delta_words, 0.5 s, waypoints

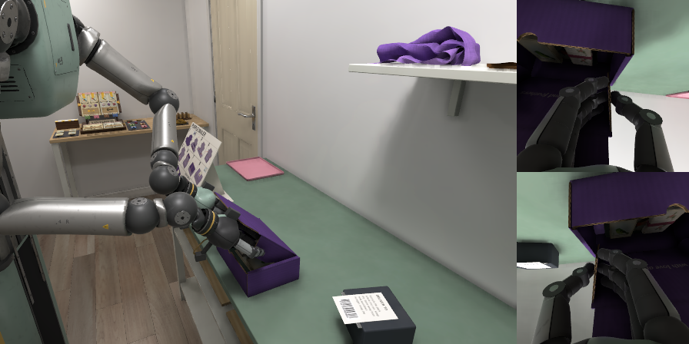R -10 468 680, 70 64 33, -41 -3 91, 1, tips 0 -20 145, 23 2 147, 0 -1 146, -23 2 142. L -89 467 840, 69 65 32, -45 4 89, 0, tips 0 18 144, 23 -1 147, 0 2 146, -23 -5 144. Base. Camera 591, 0 36 93, 100 1 0

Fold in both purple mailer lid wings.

R left 15 up 7 near 3 ccw 1 open 17t500492500i500511499m500512501r500512502 L right 1 down 1 near 3 tipaway 0t500484494i500513492m500503499r500500500
